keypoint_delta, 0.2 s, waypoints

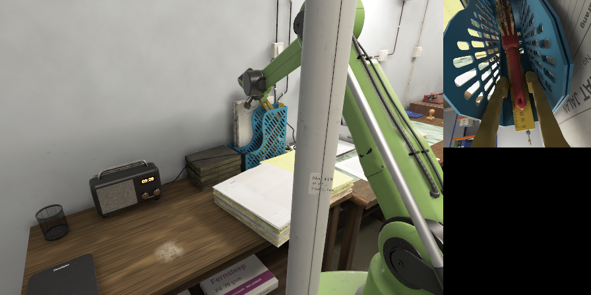R 243 390 1241, 52 80 31, -51 0 86, 33. Camera 632, -2 40 92, 100 5 0

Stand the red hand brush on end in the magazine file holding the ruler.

R474466485503499502502499502
